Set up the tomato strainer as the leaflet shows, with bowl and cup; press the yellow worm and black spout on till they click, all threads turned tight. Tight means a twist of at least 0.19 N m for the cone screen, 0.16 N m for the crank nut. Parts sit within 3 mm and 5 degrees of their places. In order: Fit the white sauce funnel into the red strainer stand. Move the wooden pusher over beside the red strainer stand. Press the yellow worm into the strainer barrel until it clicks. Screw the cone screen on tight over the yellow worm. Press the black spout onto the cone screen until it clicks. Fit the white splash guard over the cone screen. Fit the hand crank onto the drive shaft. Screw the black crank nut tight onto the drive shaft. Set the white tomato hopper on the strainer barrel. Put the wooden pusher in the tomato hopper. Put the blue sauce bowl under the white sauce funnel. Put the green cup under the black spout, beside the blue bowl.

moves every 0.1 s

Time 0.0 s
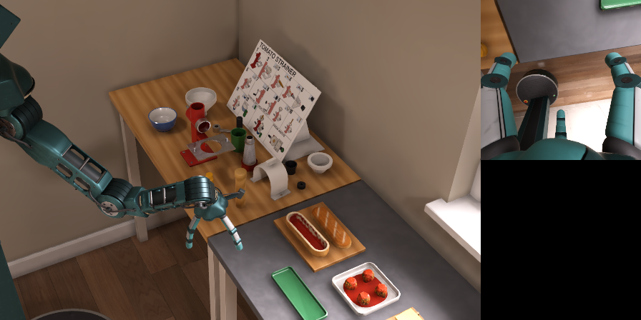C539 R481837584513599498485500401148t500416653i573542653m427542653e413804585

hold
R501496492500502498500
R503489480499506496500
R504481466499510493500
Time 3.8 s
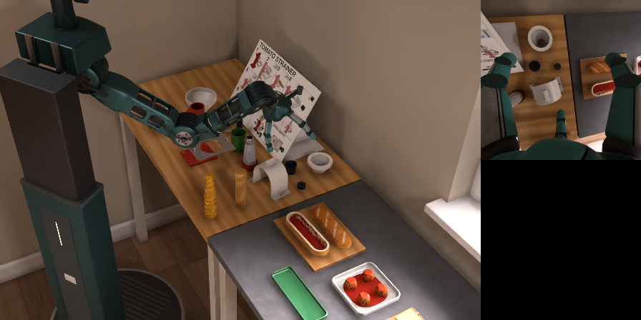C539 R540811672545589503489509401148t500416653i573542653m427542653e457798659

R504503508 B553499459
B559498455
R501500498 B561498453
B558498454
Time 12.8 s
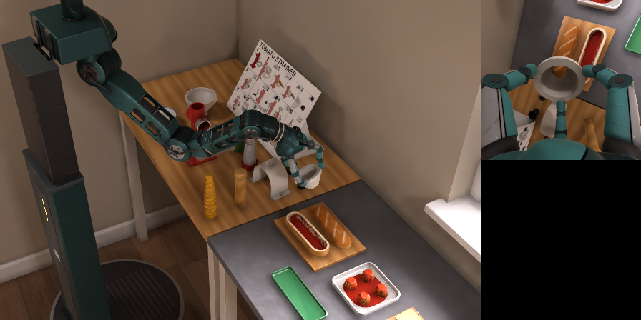C539 R544817624545589487413540472080t500449652i540523652m459524652e452806650

Ri459476481m542473480 B433503446
Ri459476481m542473480 B434504445
Ri459476481m542473480 B437503448
Ri459476481m542473480 B441503453
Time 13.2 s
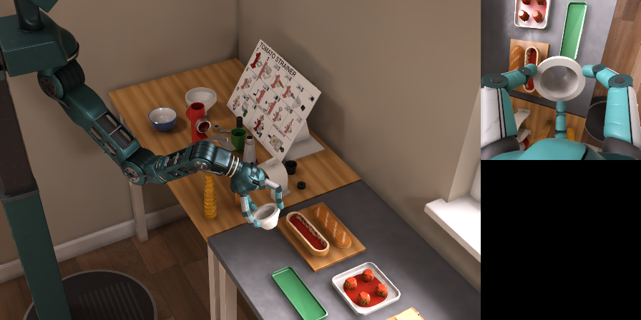C539 R511816582542589480409540486080t500449652i540523652m459524652e425806622

Ri459476481m541473480 B446503457
Ri459476481m541473480 B453502462
Ri459476481m541473480 B461502470
R502501502i459476481m541473480 B471501477
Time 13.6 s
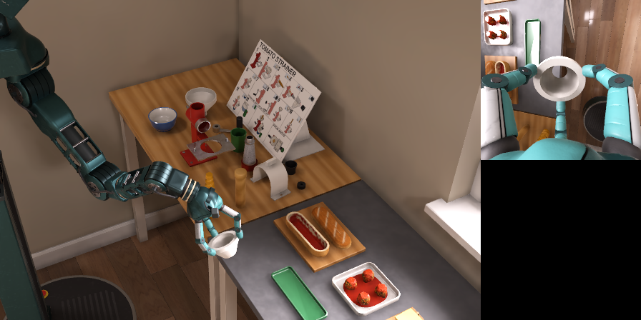C539 R484816556540588475408540497080t500449652i540523652m459524652e402806605

Ri459475481m541473480 B481501485
R504501504i459475481m541473480 B491501494
R504501503i459475481m541473480
Ri459475481m541473480
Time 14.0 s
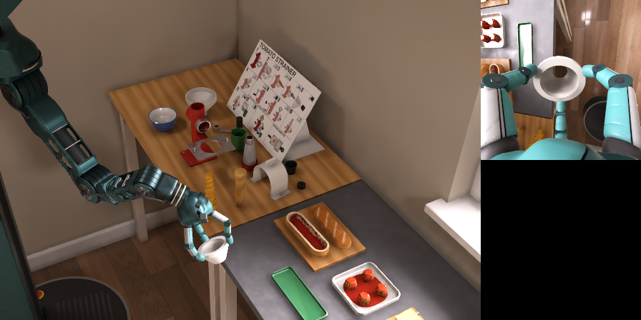C539 R480817554539588475408540498080t500449652i540523652m459524652e396806602

Ri459475481m541473480
Ri459475481m541473480
Ri459475481m541473480
Ri459475481m541473480
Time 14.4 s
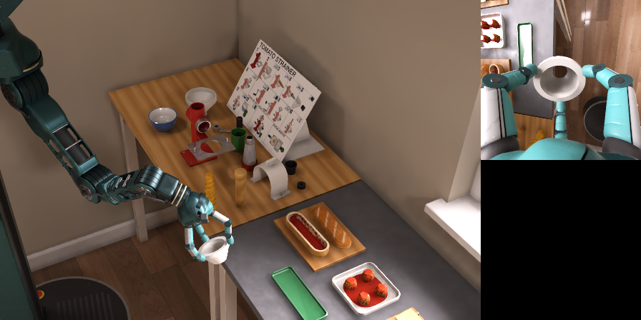C539 R480816553539588475408540498080t500449652i540523652m459524652e396806602

Ri459475481m541473480
Ri459475481m541473480
Ri459475481m541473480
Ri459475481m541472480 B500500500
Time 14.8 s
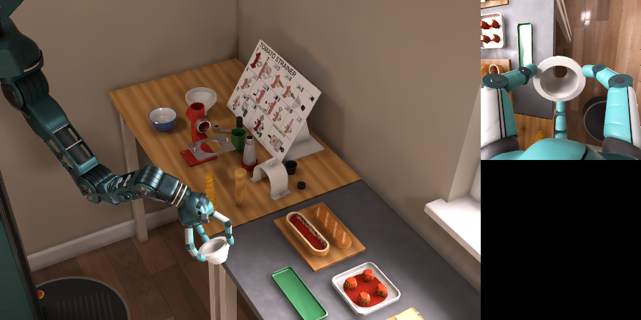C539 R480817553539589474408540498080t500449652i540523652m459524652e396806602

R501498511500497501500i459475481m541472480
R505496527500493502500i459475481m541472480
R508494544500489503500i459475481m541472480
R510493557500486504500i459475481m541472480
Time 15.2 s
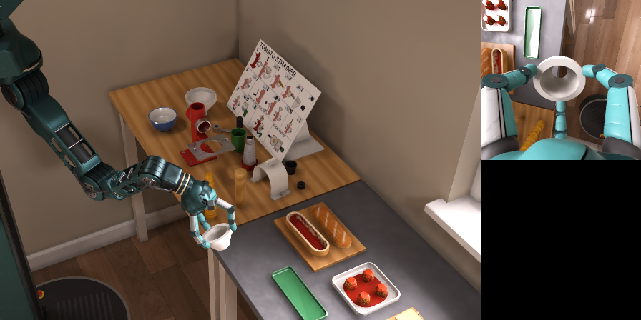C539 R482815567539590479408537487080t500449652i540523652m459524652e398807606

R510492563500485504500i459475481m541472480
R509492564500484504500i459475481m541472480
R508492564500484504500i459475481m541472480
R508492565500484504500i459475481m541472480
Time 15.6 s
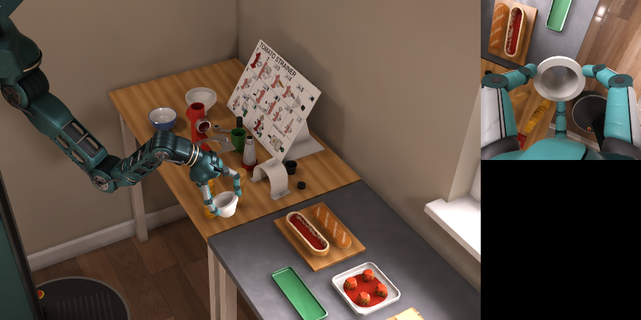C539 R485811596537592487412531465080t500449652i540523652m459524652e402808615

R507492566500484504500i459475481m541472480
R506493566500484505500i459475481m541472480
R504494565500484506500i459475481m541472480
R502496565500485507500i459475481m541472480
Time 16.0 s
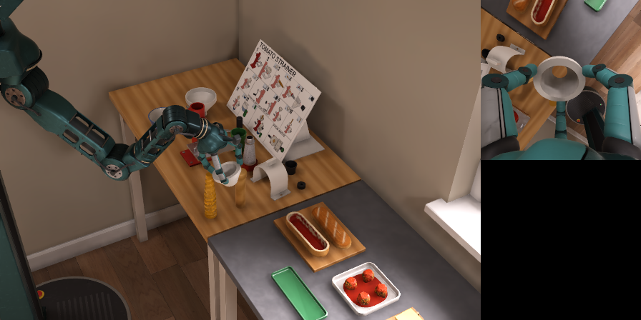C539 R487809626532595495421524444080t500449652i540523652m459524652e408806626

R500500565501485509500i459475481m541472480
R497503565501485510500i459475481m541472480
R493507564500485511500i459475481m540472480
R491510564499485512500i459475481m540472480
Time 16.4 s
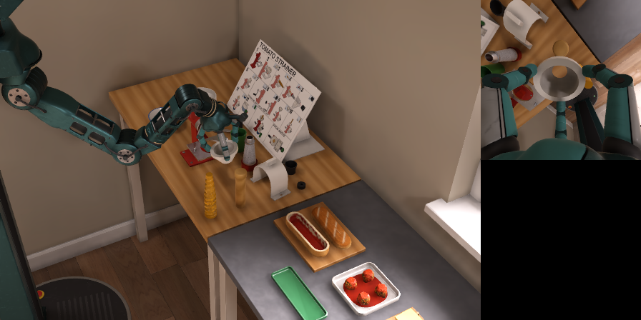C539 R484811654517599500433511427080t500449652i540523652m459524652e413802639

R489512562500486512500i459475481m540472480
R488512559500487511500i459475481m540472480
R490510548500490508500i460475481m540472480
R492507533500493506500i460475481m540472480
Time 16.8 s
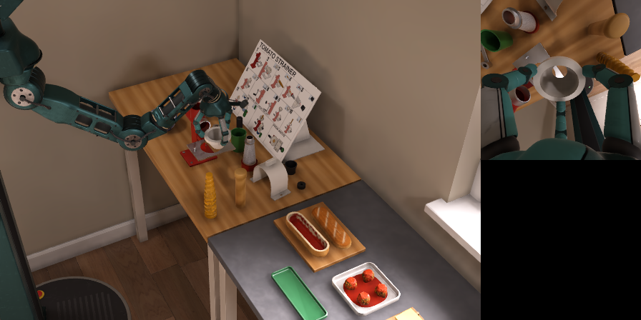C539 R478816678502600500446501416080t500449652i540523652m459524652e415798652

R495504517500496503500i460475481m540471480
R498501506i460475481m540471480
Ri460475481m540471480
R500500499501500500500i460475481m540471480
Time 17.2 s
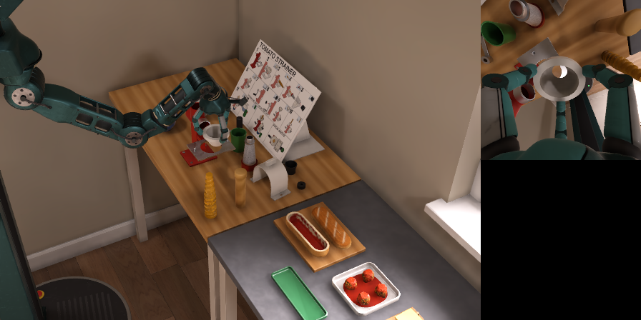C539 R477817681500600500448500415080t500449652i540523652m459524652e415797655

Ri460475481m540471480
Ri460475481m540471480
Ri460475481m540471480
Ri460475481m540471480
Ri460475481m540471480
Ri460475481m540471480
Ri460475481m540471480
Ri460475481m540471480
Ri460475481m540471480
R498504503i460475481m540471480
